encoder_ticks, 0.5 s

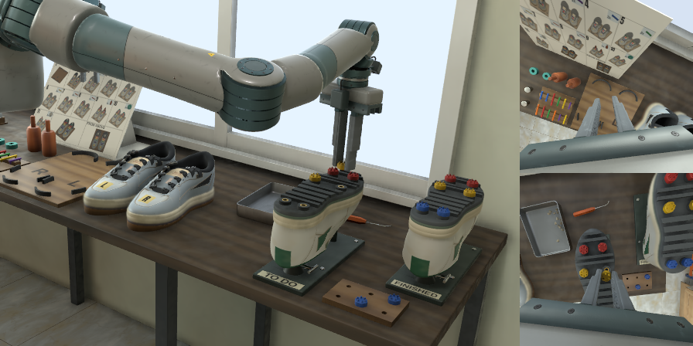R joints 63 64 -52 88 -103 103 -163, 593 -539 227, 0 0 -100, 4 -100 0, 23. L joints 87 68 -83 135 -87 94 -65, 426 330 260, 0 0 -100, 75 -66 0, 28. Torso joints 764. Base. Camera -356 -1381 637, 61 72 -33, 77 -63 6
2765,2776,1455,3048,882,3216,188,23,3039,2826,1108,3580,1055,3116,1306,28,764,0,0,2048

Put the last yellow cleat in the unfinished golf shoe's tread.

2721,2774,1450,3040,865,3170,290,0,3039,2826,1108,3580,1055,3116,1306,28,764,0,0,2048
